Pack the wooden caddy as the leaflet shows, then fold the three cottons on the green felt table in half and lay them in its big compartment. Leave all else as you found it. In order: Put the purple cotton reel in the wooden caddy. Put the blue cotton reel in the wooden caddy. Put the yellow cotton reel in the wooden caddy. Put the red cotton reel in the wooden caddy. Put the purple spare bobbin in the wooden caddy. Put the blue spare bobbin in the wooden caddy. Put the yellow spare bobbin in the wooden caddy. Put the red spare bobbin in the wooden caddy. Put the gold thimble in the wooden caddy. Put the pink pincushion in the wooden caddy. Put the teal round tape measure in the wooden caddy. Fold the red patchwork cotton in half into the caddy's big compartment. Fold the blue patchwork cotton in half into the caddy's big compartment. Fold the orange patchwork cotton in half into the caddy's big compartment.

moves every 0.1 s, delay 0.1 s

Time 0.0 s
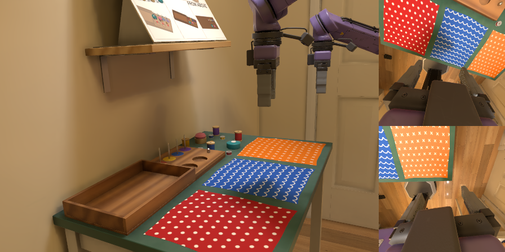C514 R610544522500600500535500594094e689518524 L545536441500600500534500594094e579465365

hold
R499501501 L500500496
R496502503501500502494 L500500491
R493505506502501503500 L500500482500501500500
R490507508503502505495 L501501475500502500500
R487510510503502506500 L501501466500503500500
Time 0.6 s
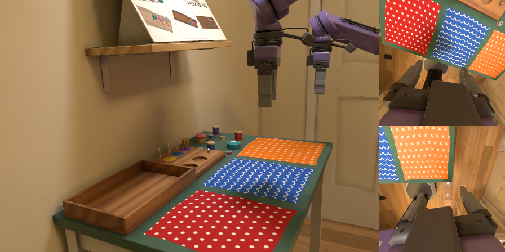C514 R609545523497600501535500594083e689518524 L545536437500600500535500594094e580463361

R484511513504503508493 L501501459500503500500
R482513515504503509500 L501501453500503500500
R481514517505503510494 L501501449499503500500e503493454
R480515518505503510500 L501501447499503499500
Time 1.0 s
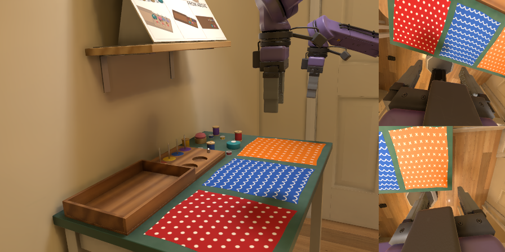C514 R603550528488599506539499592070e690519524 L546537421499600501538499592094e582459346

R479515518505503510493 L501502446499504499500e499503446
R479515518505504510500 L501502445499504499500e492512440
R479514517505504510495 L501502445499504500500e486523435
R479514517505503510500 L501501447499503500500e486530435
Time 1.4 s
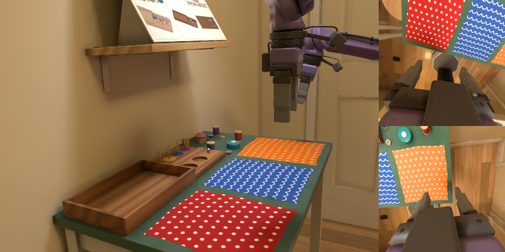C514 R595555535476596512543499590058e690520524 L547537402500600501543499590094e580462324

R480513516505503510495 L501501449499503500500e489535439
R482513516505503509500 L501501453499503500500e492537446
R484512515505503508497 L500501457e494538452
R486511513504502507500 L500502462499502500500e496537459
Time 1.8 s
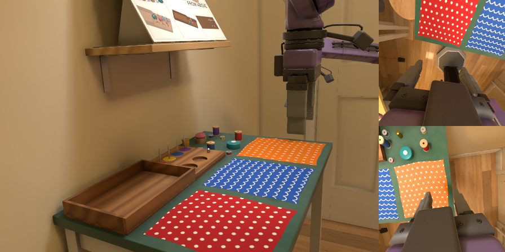C514 R588560540466592519546499589050e689521524 L548538384500600501547499588094e577476303

R487509511503502507497 L500501466499502500500e498535466
R489507509502502506500 L500501471e500532473
R491506508502502505500 L500501476499501500500e500528479
R493505506502501504500 L499501481499501500500e500523484
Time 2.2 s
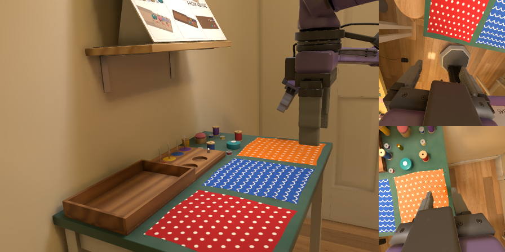C514 R583563544459588523549500587047e689521525 L548538372500600501549500587094e577488292

R495504505502501503500 L499500485e500518489
R497502503 L499500490
hold
hold
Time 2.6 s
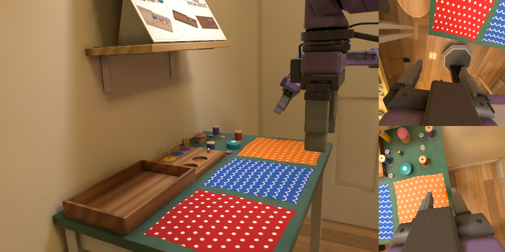C514 R581565546457587525550500587047e689521525 L548538367500600500550500587094e578493289

hold
B501500500
B510500500
L500500500 B526500500
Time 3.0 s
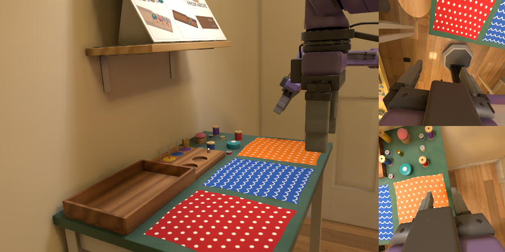C514 R581565546457587525550500587047e687521525 L548538367500600500549500587094e576493289

R497502501 B541500500
B551500500
B555500500
B551500499
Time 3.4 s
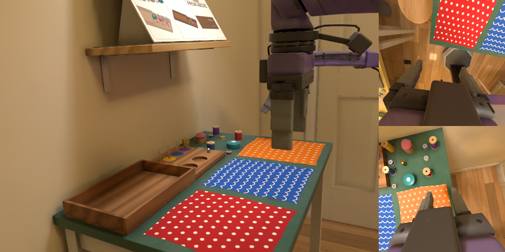C514 R564565552457587525550500587047e669521532 L531539373500600500549500587094e558493296

B540500499
B524500500
hold
hold
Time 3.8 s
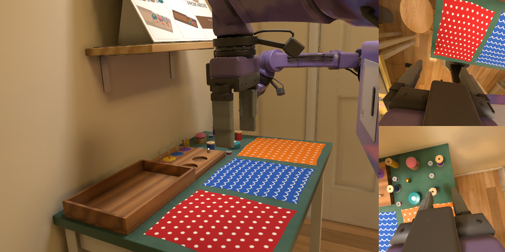C514 R550565558457587525550500587047e658521536 L517539379500600500550500587094e547493300

hold
hold
hold
hold
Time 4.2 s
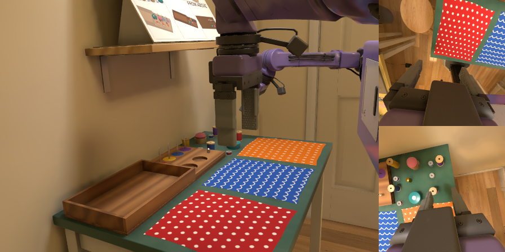C514 R551565557457587525550500587047e658521536 L518538378500600500550500587094e547493300

hold
hold
hold
hold
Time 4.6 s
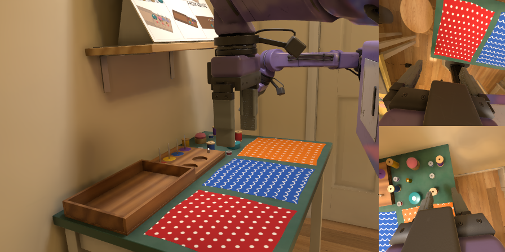C514 R551565557457587525550500587047e658521536 L518538378500600500549500587094e547493300

hold
hold
R497502502
R492505505500500500497
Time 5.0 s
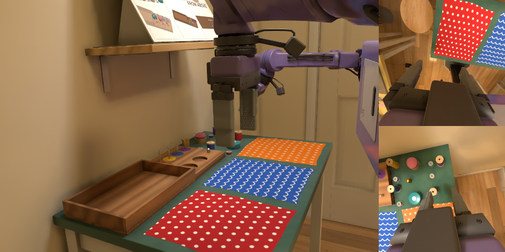C514 R551565557457587525550500587047e658521536 L518538378500600500549500587094e547493300

R486510510
R481512513
R476515516
R473516518
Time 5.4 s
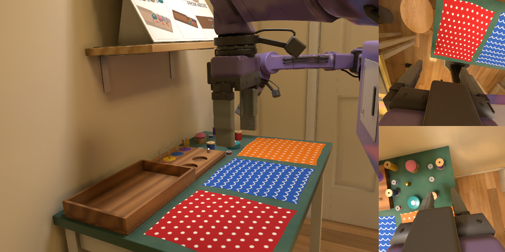C514 R545568561457587525550500587044e651522539 L518538378500600500549500587094e547493300

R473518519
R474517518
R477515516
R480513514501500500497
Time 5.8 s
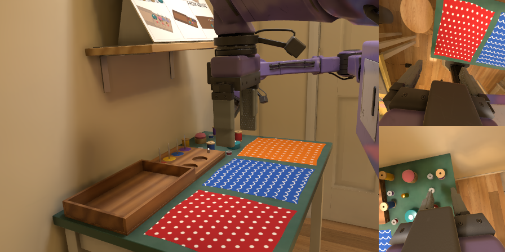C514 R535575567457587525550500587044e641524541 L518538378500600500549500587094e547493300

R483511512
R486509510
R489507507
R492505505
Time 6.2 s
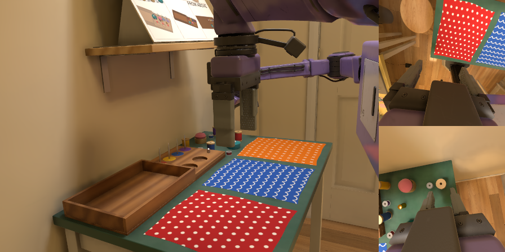C514 R529579571457587525550499587041e634525542 L518538378500600500549500587094e547493300

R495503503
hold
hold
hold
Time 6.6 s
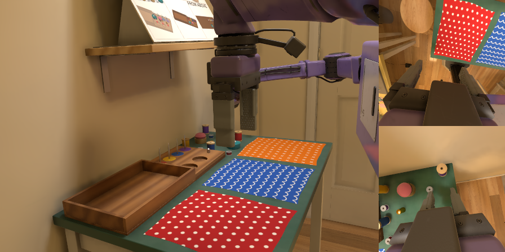C514 R527580572457587525550499587041e633525542 L518538378500600500549500587094e547493300

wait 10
R497500503
R493502507
R487503511
R484505514
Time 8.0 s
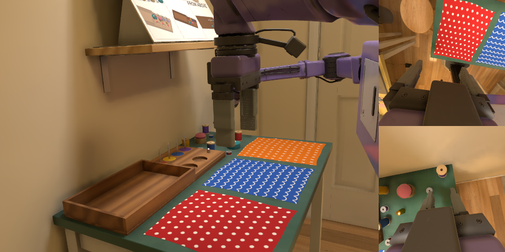C514 R526580574457587525550499587041e630526542 L518538378500600500549500587094e547493300

R481505516
R480506517
R481507516e476507498
R483509514e479510497
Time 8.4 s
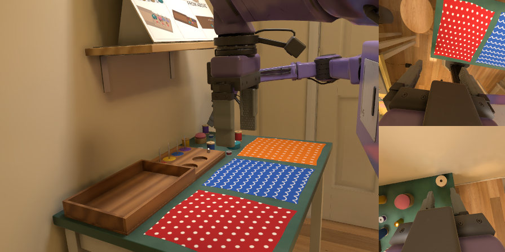C514 R519582579457587525550499587041e621527541 L518538378500600500549500587094e547493300

R486510510e482509497
R488510507e485506497
R491508505e488502498
R494506504
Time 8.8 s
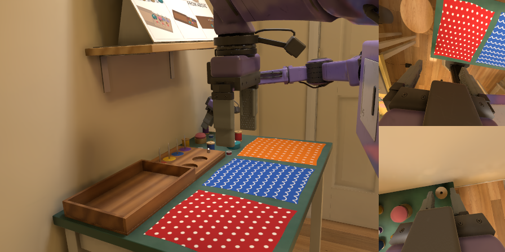C514 R513586583457587525550499587041e615530540 L518538378500600500549500587094e547493300

hold
R498501501
hold
hold
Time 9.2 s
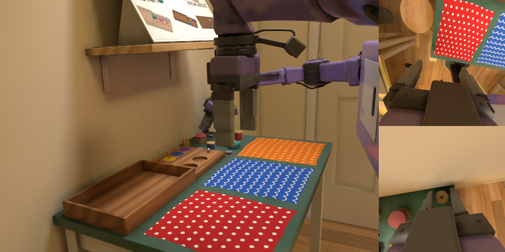C514 R512587584457587525550499587041e613530540 L518538378500600500549500587094e547493300

R500500500
R500500500500500500496
hold
R500500500500500500496
hold
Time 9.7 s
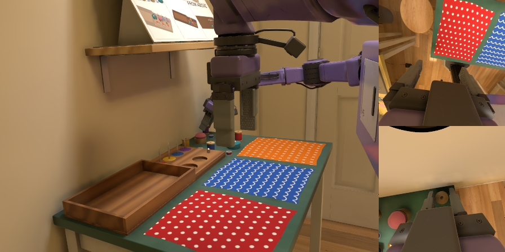C514 R512587584457587525550499587033e613530540 L518538378500600500549500587094e547493300

R500500500500500500496
hold
R500500500500500500496
hold
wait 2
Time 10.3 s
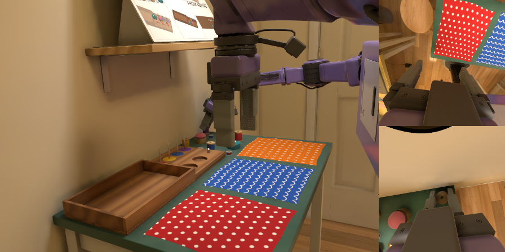C514 R512587584457587525550499587029e613530540 L518538378500600500549500587094e547493300

R501494499500500500506
R502488499
R503480497
R503476494
R500475485
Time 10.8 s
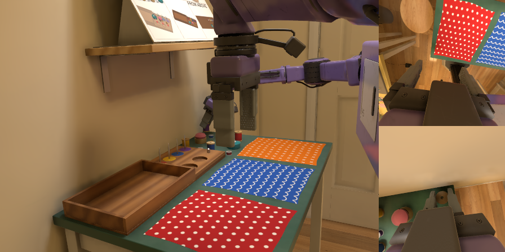C514 R513583583457587525550499587029e615528541 L518538378500600500549500587094e547493300

R497478474
R494482462
R493485455e503497501
R492488451e501498500
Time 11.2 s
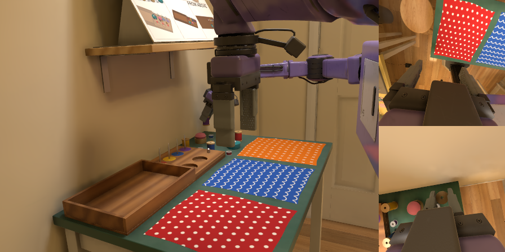C514 R512575573457586526550499587029e618525541 L518538378500600500549500587094e547493300

R490488450e497498500
R488489450e492496499
R485491450e487499497
R481492452
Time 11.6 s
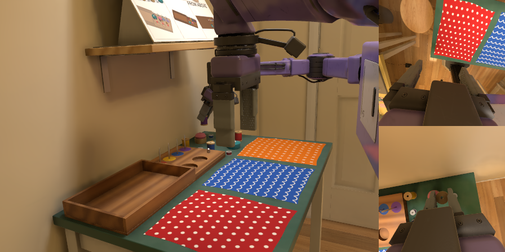C514 R508571555457586526550499587029e615524541 L518538378500600500549500587094e547493300

R478494453
R478495456
R478495458
R480495462
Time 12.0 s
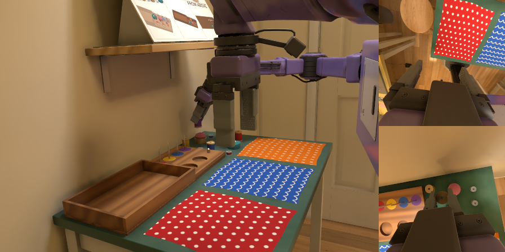C514 R501568538457587526550499587029e606523538 L518538378500600500549500587094e547493300

R482497465e477499492
R484498469e479501492
R485499473e481502492
R487500478
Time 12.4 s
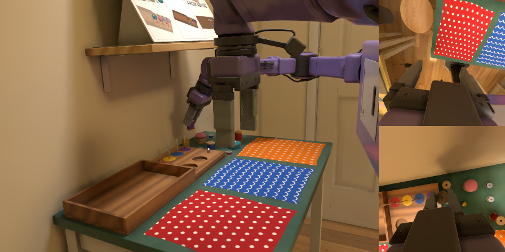C514 R495567525457587525550499587029e598523535 L518538378500600500550500587094e547493300

R489500482
R492501487
R495500491
R497501495
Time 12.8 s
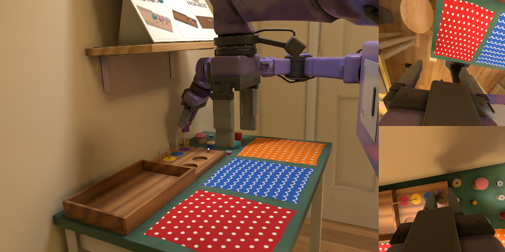C514 R491567519457587525550499587029e593523533 L518538378500600500549500587094e547493300

R499500497
hold
hold
hold
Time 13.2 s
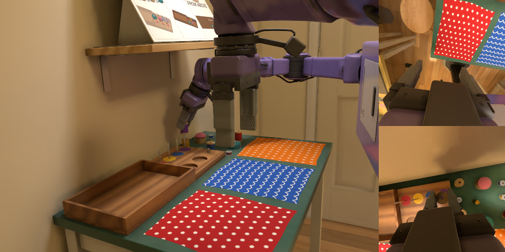C514 R491568517457587525550499587029e593522533 L518538378500600500549500587094e547493300

R499500500
R498501500
R498502500
R499503500
R500503500
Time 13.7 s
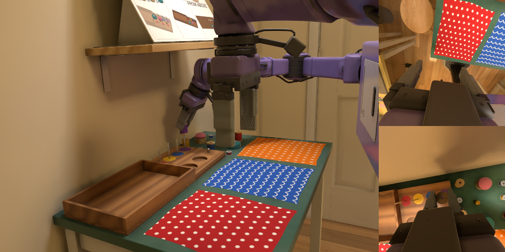C514 R490568517457587525550499587029e592523532 L518538378500600500549500587094e547493300

R501503500
R500504500
R500505500
R500506500
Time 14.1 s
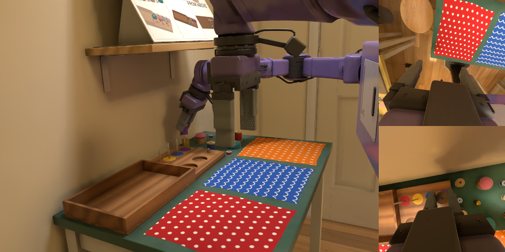C514 R490570518457587525550499587029e592523532 L518538378500600500549500587094e547493300

R500507500
R500509500
R500510500
R500512500
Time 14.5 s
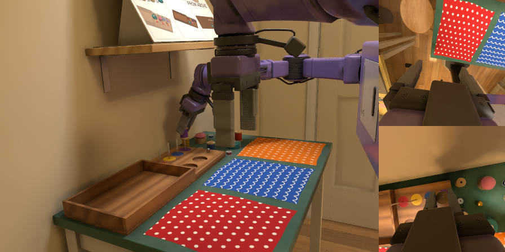C514 R490573517457587525550499587029e592524532 L518538378500600500549500587094e547493300

R500514500e501509500
R501516500
R501516500
R500513500
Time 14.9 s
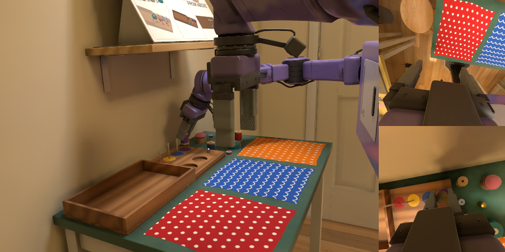C514 R490578518457587525550499587029e593527532 L518538378500600500549500587094e547493300

R500510499
R500507500
R500505500
R500503500
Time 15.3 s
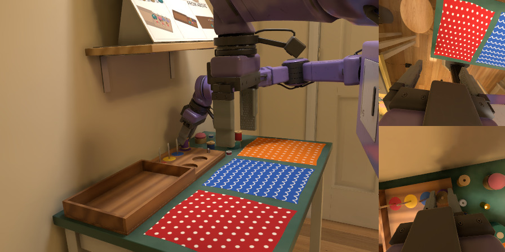C514 R490581518457587525550499587029e592528532 L518538378500600500549500587094e547493300

R500502499
hold
R500501500
hold
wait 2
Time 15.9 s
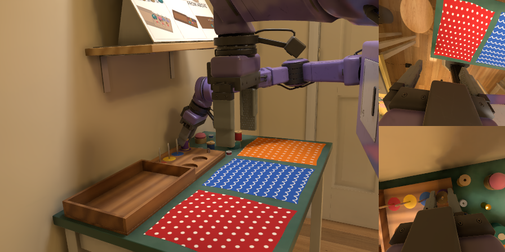C514 R490582518457587525550499587029e592528532 L518538378500600500549500587094e547493300

R500500500500500500510
hold
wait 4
R504496497
R509491495
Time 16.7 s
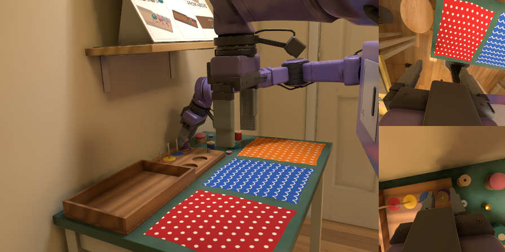C514 R490582517457587525550499587039e593528532 L518538378500600500549500587094e547493300

R514486492
R519483491
R525484492
R531487496e525496511
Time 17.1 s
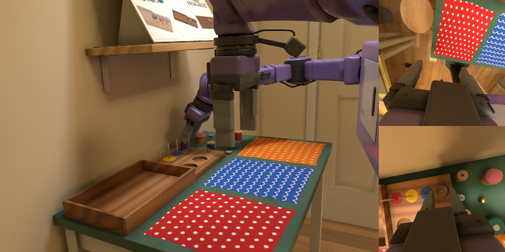C514 R496577515457586525550499587039e597525535 L518538378500600500549500587094e547493300

R535493500e531501512
R536498504500500500503e532502511
R534501506
R529503506
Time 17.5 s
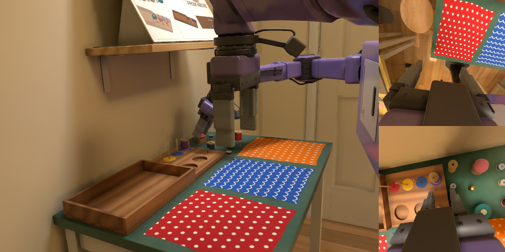C514 R508575515456586525550500587042e608525539 L518538378500600500549500587094e547493300

R521507505
R514511505
R508512504
R504509503
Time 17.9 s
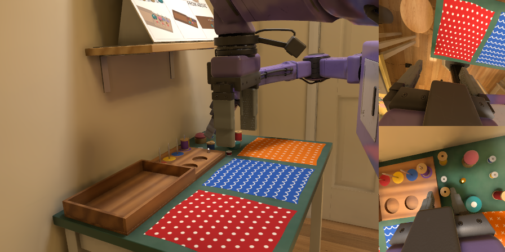C514 R515577517456586525550500587042e615525541 L518538378500600500549500587094e547493300

R502506502
hold
hold
hold
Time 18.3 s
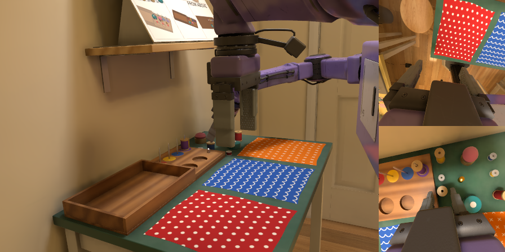C514 R516580518457586525550499587042e615526541 L518538378500600500549500587094e547493300

R500500500
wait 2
R498505501
R496509503
R495513504
R494514504
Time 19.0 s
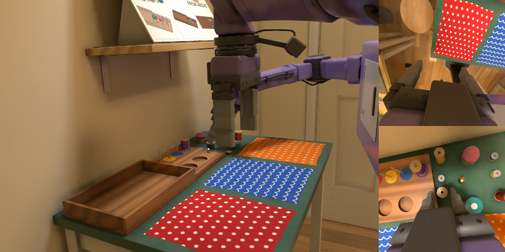C514 R515582519457586525550499587042e614526540 L518538378500600500550500587094e547493300

R495512503
R496508502
R498504501
R499502501
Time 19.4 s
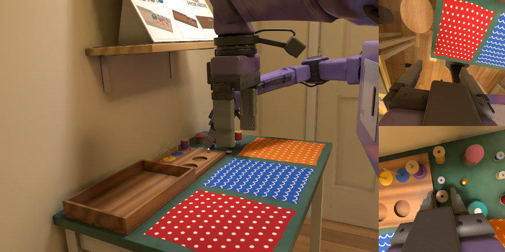C514 R513586520457586525550499587042e613527540 L518538378500600500549500587094e547493300

hold
hold
R500500500500500500496
hold
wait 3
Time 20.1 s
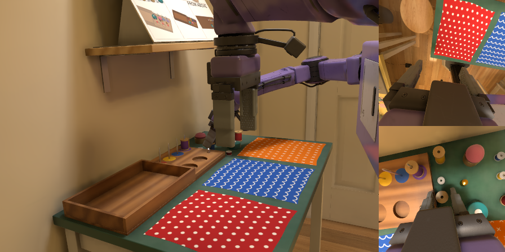C514 R513586520457586525550499587038e613528540 L518538378500600500549500587094e547493300

R500500500500500500496
hold
R500500500500500500496
hold
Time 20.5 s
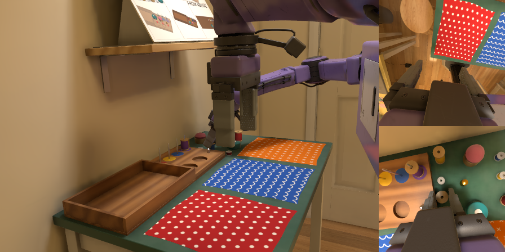C514 R513586520457586525550499587030e613528540 L518538378500600500549500587094e547493300

R500500500500500500496
hold
R500500500500500500496
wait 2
R500495500
R500489500
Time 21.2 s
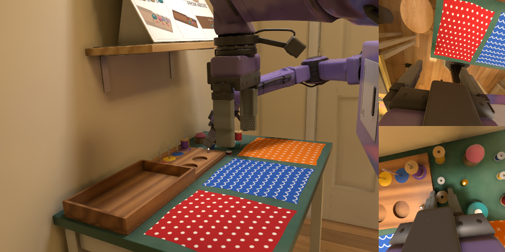C514 R513586520457586525550499587029e613527540 L518538378500600500549500587094e547493300

R500481500
R499476499
R495471496e495494499
R490471491e489495498
